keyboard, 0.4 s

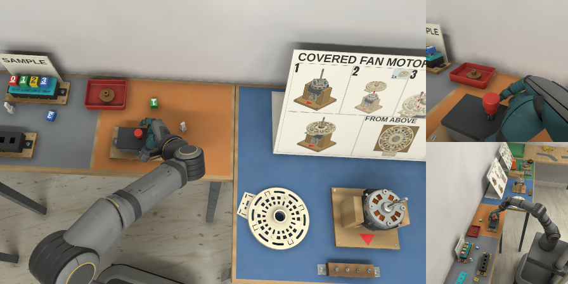R -148 906 370, -66 75 3, 4 0 100, 47, tips 13 -2 104, 13 79 106, 6 37 60. Base. Camera 959, 4 93 37, 100 -4 0

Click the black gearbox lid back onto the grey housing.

> d32 r67 s1 x1 middle 0 -1 1
